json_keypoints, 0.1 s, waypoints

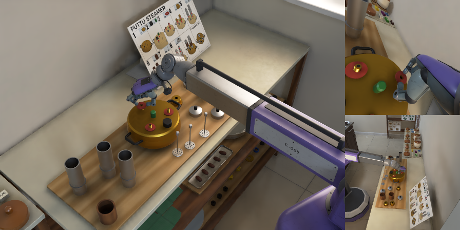R 806 282 114, 5 3 -100, 50 87 5, 10, tips 17 26 104, 18 69 105, 7 32 71, -8 29 64, -17 31 57. Base. Camera -201 689 1148, 62 -33 -71, -48 -88 -1
{"arm": {"points": [799.9, 278.4, 233.8, 798.7, 268.8, 113.2, 813.5, 294.6, 114.7], "thumb": [17.5, 25.8, 104.4], "index": [17.7, 68.7, 105.3], "middle": [6.6, 32.5, 70.8], "ring": [-7.8, 29.0, 64.2], "little": [-17.0, 31.0, 56.6]}, "base": [0.0, 0.0, 0.000]}

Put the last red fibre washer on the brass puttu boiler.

{"arm": {"points": [801.2, 279.4, 226.5, 800.9, 273.1, 106.3, 810.8, 290.5, 107.0], "thumb": [17.5, 29.9, 103.2], "index": [18.6, 62.9, 103.1], "middle": [6.6, 32.5, 70.7], "ring": [-8.1, 29.1, 63.2], "little": [-16.1, 31.1, 56.9]}, "base": [-0.2, 0.5, 0.000]}
